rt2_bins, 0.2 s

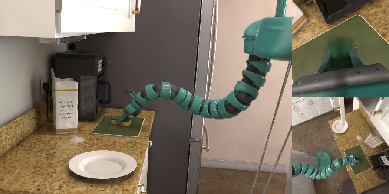R 773 -244 28, 64 -15 -75, -22 -97 0, 52. Camera 370 1427 545, 16 -96 -22, -98 -17 5

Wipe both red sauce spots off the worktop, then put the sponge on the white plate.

0 126 111 128 128 128 128 137
